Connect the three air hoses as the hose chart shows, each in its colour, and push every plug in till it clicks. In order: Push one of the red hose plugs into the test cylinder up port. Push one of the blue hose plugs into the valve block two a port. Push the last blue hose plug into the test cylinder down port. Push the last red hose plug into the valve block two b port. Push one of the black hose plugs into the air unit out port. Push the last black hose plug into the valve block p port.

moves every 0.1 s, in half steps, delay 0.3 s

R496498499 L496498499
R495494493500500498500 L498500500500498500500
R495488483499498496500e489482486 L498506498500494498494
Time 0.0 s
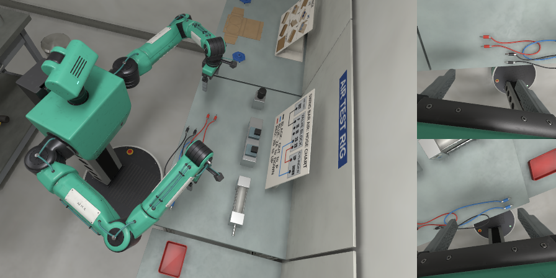C562 R508757340500600499454499411110e446741283 L520754459500600499454499411110e484740535

R492476466496498491500e475462471 L501514496500486498500
R486462446492498486500e459438458 L501524496498480498495
R483450430491496482500e439420446 L503534496498474498500
R483440417492494480500e427410445 L505538497499468496494
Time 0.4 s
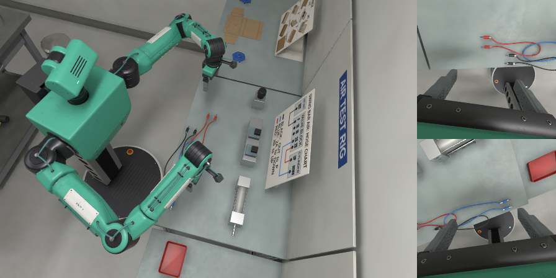C562 R507756338502600499455500411110e445740281 L521755459500600499457500410104e483739535

R482438411490494478500e414410447 L507542497499464496500
R482438411490494478500e415430453 L509544498501464496494
R482436411490494478500e426462459 L509544498501466496500
R482436411492494478500e436486463 L507544497499466496495
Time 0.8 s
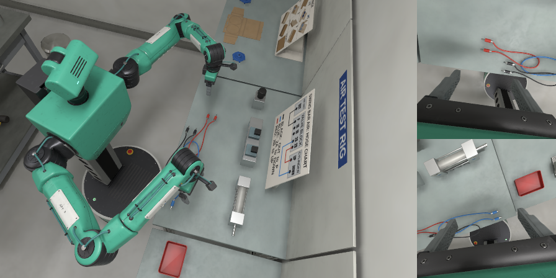C562 R505745322515599492458500409110e432724270 L522763458503600499477499403093e481740537

R482436411492494476500e435492465 L507544497499464496500
R480436411490496476500 L507542497501464496494
R481440417490496478500 L507542497501464496500
R485446428492496480500 L507542497501466496494
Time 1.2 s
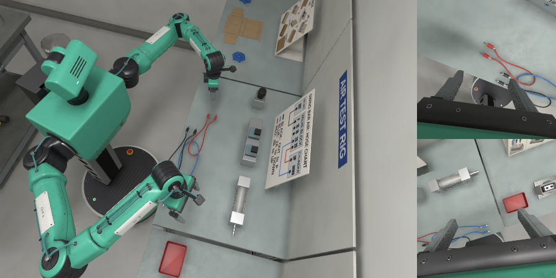C562 R501731303532594487462500408110e415714261 L525774458505600500504500400082e479741538

R488460445495496485500 L509544498501466496500
R491472464496498491500 L509544498501464496494
R496484481 L507544497501464496500
R497492493498500498500 L506544499501466496495
